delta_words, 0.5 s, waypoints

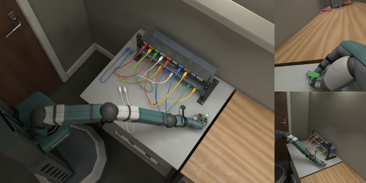R 363 1669 530, 61 53 59, 70 0 -72, 4, tips 17 32 124, 16 58 125, 7 44 73. Base. Camera 2480, -1 92 38, 100 1 0

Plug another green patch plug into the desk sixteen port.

R right 1 down 2 tipleft 1 close 4t500517495i502485494m500500493 B500500500
